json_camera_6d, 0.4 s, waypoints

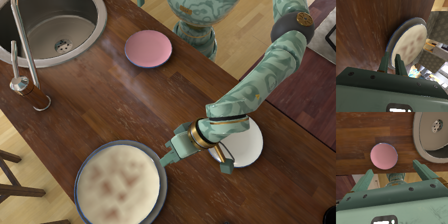R -121 -317 558, -4 40 92, -84 -50 18, 110. L 1 123 545, -55 55 63, -69 14 -72, 18. Camera 622, 4 -40 -92
{"right": {"position": [-0.121, -0.317, 0.558], "rotation": [-0.534, 0.767, -0.355, -0.844, -0.505, 0.179], "gripper": 0.110}, "left": {"position": [0.001, 0.123, 0.545], "rotation": [0.478, 0.825, -0.302, -0.686, 0.136, -0.715], "gripper": 0.018}}

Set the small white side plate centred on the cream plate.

{"right": {"position": [-0.121, -0.317, 0.558], "rotation": [-0.534, 0.767, -0.356, -0.844, -0.505, 0.179], "gripper": 0.110}, "left": {"position": [0.142, 0.073, 0.585], "rotation": [0.470, 0.821, -0.324, -0.578, 0.009, -0.816], "gripper": 0.018}}
